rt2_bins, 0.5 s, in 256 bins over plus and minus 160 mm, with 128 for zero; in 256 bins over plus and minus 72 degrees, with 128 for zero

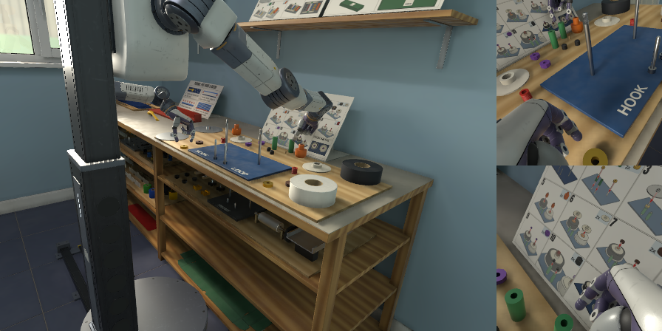R 696 -39 882, -22 38 -90, 86 51 0, 21, tips 15 21 125, 15 72 126, 6 43 74, -10 40 66, -22 39 60. L 319 275 846, -22 -38 -90, -87 50 0, 29, tips 15 -16 124, 15 -77 125, 6 -44 74, -10 -40 66, -21 -39 60. Base. Camera -333 -915 1208, 62 71 -33, 77 -64 5

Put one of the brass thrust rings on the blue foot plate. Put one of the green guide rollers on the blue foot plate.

0 124 134 113 128 128 128 218 128 133 128 129 122 128 128 128 128 128 128 128 128 128 128 124 121 111 128 127 128 193 128 123 128 128 132 128 128 128 128 128 128 128 128 128 128 128 128 128
